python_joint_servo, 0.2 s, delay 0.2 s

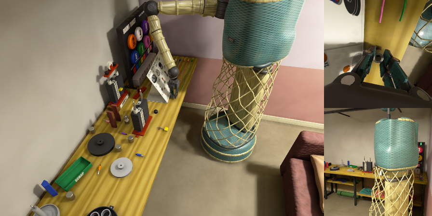R joints 98 36 26 118 -121 -37 60, 512 -240 32, 0 0 -100, -57 82 0, 23. Torso joints 836. Base. Camera 1274 907 1194, -35 -64 -69, -84 54 -7
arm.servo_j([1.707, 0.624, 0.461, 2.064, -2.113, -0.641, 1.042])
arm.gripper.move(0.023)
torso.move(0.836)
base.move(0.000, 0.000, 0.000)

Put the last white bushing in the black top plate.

arm.servo_j([1.772, 0.636, 0.476, 2.110, -2.042, -0.672, 1.085])
arm.gripper.move(0.000)
